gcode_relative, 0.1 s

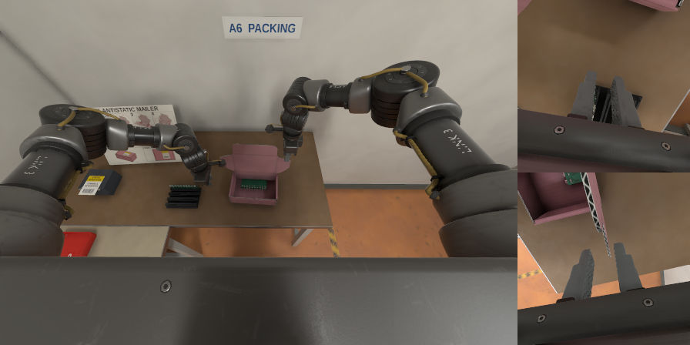R 581 -118 1017, 0 0 -100, 100 -6 0, 26. L 515 225 918, 11 -1 -99, -99 2 -11, 19. Base. Head 0 58. Camera 119 1 1618, 53 0 -85, 0 -100 0

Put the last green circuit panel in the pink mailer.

T2 G91 G1 X0.8 Y26.8 Z-0.7 A0.2 B1.2 C0.4 S19.1
